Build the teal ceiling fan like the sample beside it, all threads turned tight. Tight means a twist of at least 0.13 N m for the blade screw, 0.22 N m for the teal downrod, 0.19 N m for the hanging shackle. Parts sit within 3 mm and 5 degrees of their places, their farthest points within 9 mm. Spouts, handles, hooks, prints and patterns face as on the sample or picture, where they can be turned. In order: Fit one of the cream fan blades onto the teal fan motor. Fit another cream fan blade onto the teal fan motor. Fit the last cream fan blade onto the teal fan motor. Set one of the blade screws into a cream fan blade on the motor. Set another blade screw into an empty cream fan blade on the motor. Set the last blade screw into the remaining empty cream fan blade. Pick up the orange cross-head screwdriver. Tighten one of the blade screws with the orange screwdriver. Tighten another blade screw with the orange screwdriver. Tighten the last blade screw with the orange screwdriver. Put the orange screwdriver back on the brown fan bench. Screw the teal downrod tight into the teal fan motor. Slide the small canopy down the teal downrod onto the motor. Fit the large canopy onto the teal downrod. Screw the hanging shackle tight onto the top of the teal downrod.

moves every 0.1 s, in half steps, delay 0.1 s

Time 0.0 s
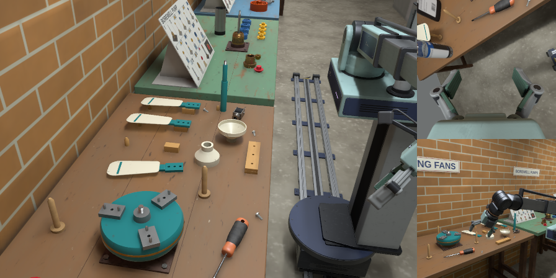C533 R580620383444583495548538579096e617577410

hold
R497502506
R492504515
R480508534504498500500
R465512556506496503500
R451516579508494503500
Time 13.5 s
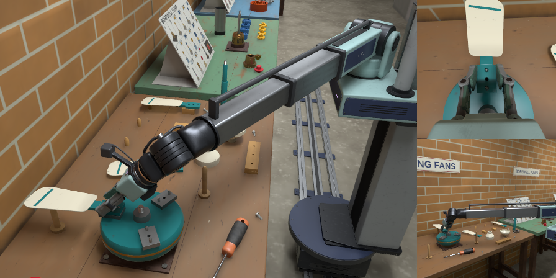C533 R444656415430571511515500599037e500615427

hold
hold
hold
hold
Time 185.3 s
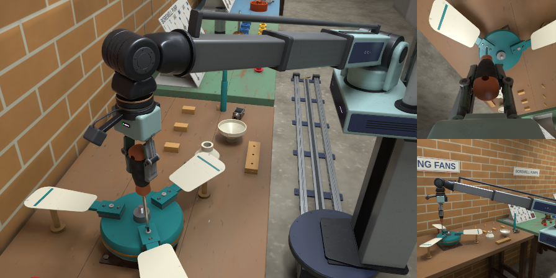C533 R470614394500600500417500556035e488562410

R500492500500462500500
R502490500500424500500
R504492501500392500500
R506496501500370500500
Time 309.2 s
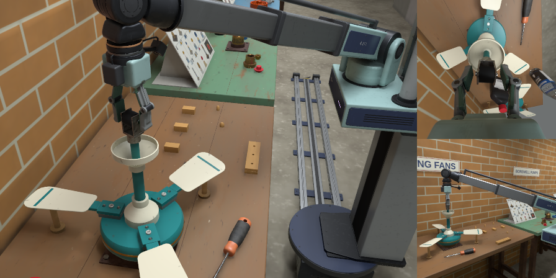C533 R464597412500600500591500458054e482547428

R500500500498364500500
R500500500500366500500
R500500500500366502500
R500500500500378500500
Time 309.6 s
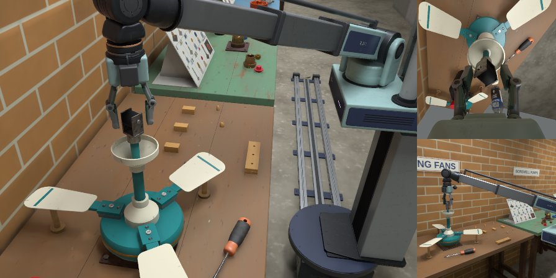C533 R464597412500600500593500536054e482547428

R500500500500404500500
R500500500500436500500
hold
hold
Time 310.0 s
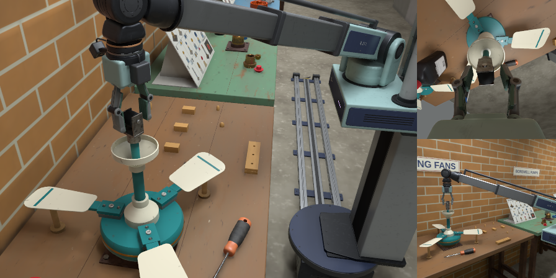C533 R464597412500600500562500578054e482547428

hold
hold
R500500500500500500460
R500500500500500500460
R500500500500500500460
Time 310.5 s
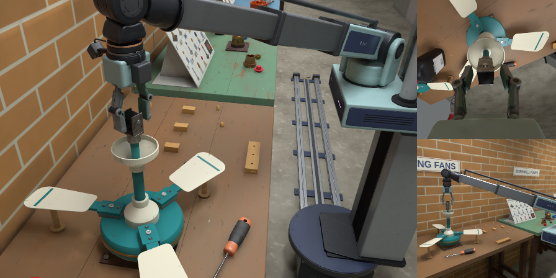C533 R464597412500600500560500580051e482547428

R500500500500500500460
R502502502500500500490
R502502502500500500490
R500502502500502500490
R500502502500518500500
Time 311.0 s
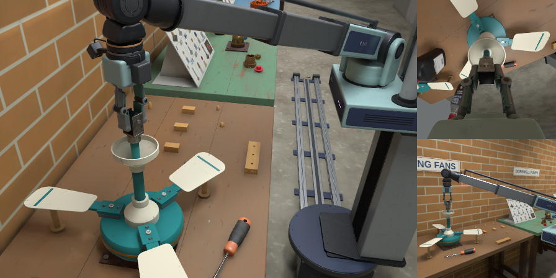C533 R464597412500600500560500580030e482547428

R500500502500540500500
R500502502500574500500
R500502502500604500500
R500502502500624500500
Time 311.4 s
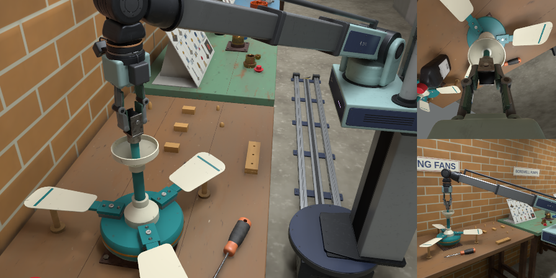C533 R464597412500600500575500567030e482547428

R500502502500634498500
R500502502500636498500
R500502502500636500500
R500502502500636500500
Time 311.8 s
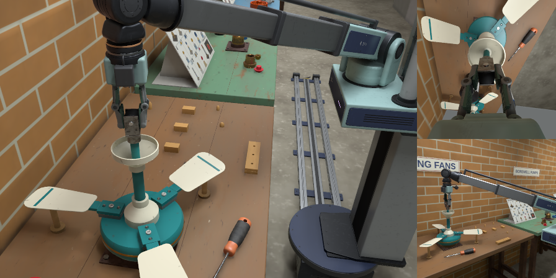C533 R464597412500600500600500498030e482547428

R500502502500636498500
R500502502500636498500
R500502502500636500500
R502502502500636500500
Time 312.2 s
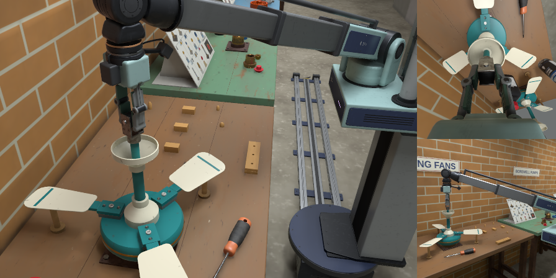C533 R464597412500600500569500427030e482547428

R500502500500636500500
R500502500500636500500
R500502502500636500500
R500502502500636500500
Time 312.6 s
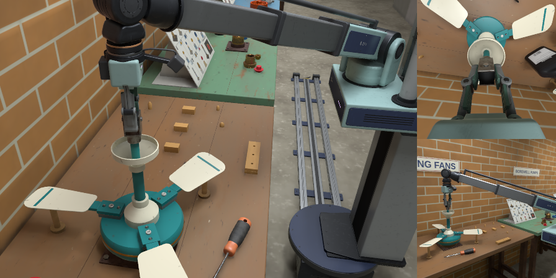C533 R464597412500600500496500400030e482547428

R500502502500636500500
R500502500500636500500
R500502500500636500500
R500502500500636500500
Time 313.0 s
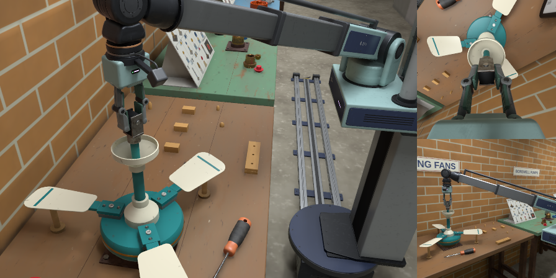C533 R464597412500600500425500434030e482547428

R500502500500636500500
R500502500500636500500
R500502500500632500500
R500502500500608500500
